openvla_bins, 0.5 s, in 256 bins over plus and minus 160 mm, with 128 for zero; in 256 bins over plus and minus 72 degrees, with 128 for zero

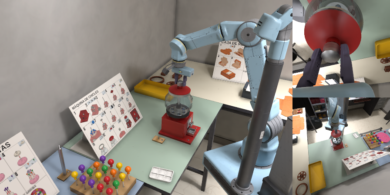R 158 -80 1361, -1 87 50, -81 -30 50, 35. Base. Camera 918, 0 -86 -50

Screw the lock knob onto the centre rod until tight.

127 134 118 129 41 77 123 128 128 128
